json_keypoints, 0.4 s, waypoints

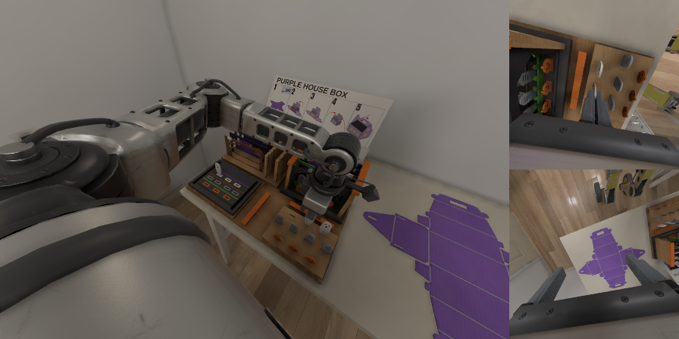R 342 -316 426, 0 0 -100, 0 100 0, 110. L 376 106 78, 0 0 -100, -99 -13 0, 2. Base. Head 43 45. Camera 100 56 482, 52 48 -71, 68 -73 0
{"right": {"points": [342.4, -315.9, 546.5, 342.4, -380.8, 426.5, 342.4, -250.8, 426.5]}, "left": {"points": [376.1, 105.8, 198.1, 365.5, 104.5, 78.1, 387.1, 107.3, 78.1]}, "base": [0.0, 0.0, 0.000], "head": [0.752, 0.785]}

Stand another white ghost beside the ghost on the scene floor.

{"right": {"points": [341.9, -316.0, 546.6, 342.0, -381.0, 426.5, 342.0, -251.0, 426.6]}, "left": {"points": [372.4, 140.6, 228.3, 360.7, 139.2, 108.5, 380.5, 141.7, 108.2]}, "base": [-0.1, 0.0, 0.000]}
